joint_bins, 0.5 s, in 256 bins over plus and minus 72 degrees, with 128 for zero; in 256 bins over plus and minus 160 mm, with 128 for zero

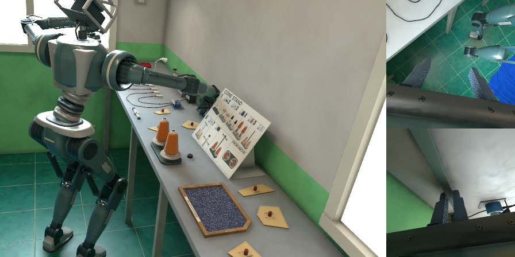R joints 79 55 -100 60 -55 47 -63, 607 -381 24, 40 41 -82, -77 64 -5, 11. L joints 113 70 -96 119 -62 85 -40, 368 232 242, -2 -34 -94, -100 0 2, 72. Torso joints 362. Base. Camera -1265 -1261 861, 82 40 -42, 49 -86 13

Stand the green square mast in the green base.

158 145 117 171 110 133 165 0 128 128 128 128 128 128 128 167 127 128 128 128
